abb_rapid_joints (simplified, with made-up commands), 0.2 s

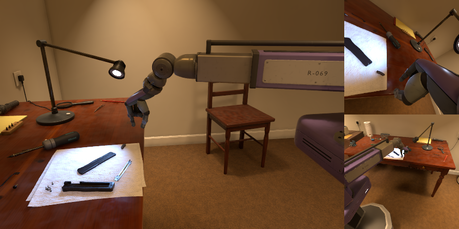R joints -70 90 129 -8 -56 14, 301 672 830, -1 -3 -100, 52 85 -3, 8, tips 15 29 122, 15 66 123, 6 37 87, -9 31 78, -18 32 70. Torso joints 529. Camera -491 625 1147, 94 -9 -34, -10 -99 -2
MoveAbsJ [-70.1,90.5,128.9,-8.5,-55.9,13.9], v10, fine, tool0;
g_MoveTo 7.7;
Set_thumb [15.1,28.7,122.3];
Set_index [15.2,66.1,122.7];
Set_middle [6.3,36.7,86.8];
Set_ring [-8.6,31.4,78.3];
Set_little [-18.5,32.0,70.3];
Set_torso [529.3];

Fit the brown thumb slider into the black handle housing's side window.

MoveAbsJ [-72.4,89.0,151.3,-3.4,-53.7,5.8], v500, fine, tool0;
g_MoveTo 7.2;
Set_thumb [15.3,28.9,122.3];
Set_index [15.7,65.7,123.3];
Set_middle [5.5,36.3,86.7];
Set_ring [-8.7,31.7,77.4];
Set_little [-17.3,32.3,70.7];
